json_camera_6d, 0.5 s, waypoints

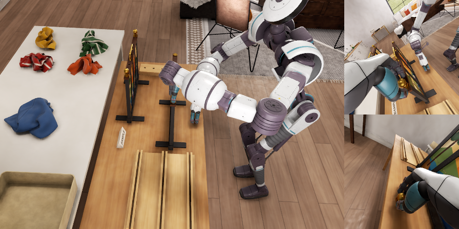R 151 27 2087, -3 73 68, -36 62 -69, 23, tips 22 36 154, 34 80 155, 9 79 155. L 6 -93 1666, -4 73 68, 0 68 -74, 37, tips 22 -29 153, 33 -86 155, 9 -86 154. Base. Camera 1453, 4 -74 -67
{"right": {"position": [0.151, 0.027, 2.087], "rotation": [0.933, 0.267, -0.242, -0.359, 0.624, -0.694], "gripper": 0.023, "thumb": [0.022, 0.036, 0.154], "index": [0.034, 0.080, 0.155], "middle": [0.009, 0.079, 0.155]}, "left": {"position": [0.006, -0.093, 1.666], "rotation": [0.999, 0.027, 0.031, 0.004, 0.678, -0.735], "gripper": 0.037, "thumb": [0.022, -0.029, 0.153], "index": [0.033, -0.086, 0.155], "middle": [0.009, -0.086, 0.154]}, "base": [0.000, 0.000, 0.000]}

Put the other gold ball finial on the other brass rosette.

{"right": {"position": [0.151, 0.027, 2.088], "rotation": [0.933, 0.267, -0.242, -0.359, 0.624, -0.694], "gripper": 0.004, "thumb": [0.024, 0.058, 0.147], "index": [0.033, 0.071, 0.152], "middle": [0.009, 0.070, 0.151]}, "left": {"position": [0.006, -0.093, 1.666], "rotation": [0.999, 0.027, 0.031, 0.004, 0.678, -0.735], "gripper": 0.037, "thumb": [0.021, -0.029, 0.153], "index": [0.033, -0.086, 0.154], "middle": [0.009, -0.087, 0.154]}, "base": [0.000, 0.000, 0.000]}
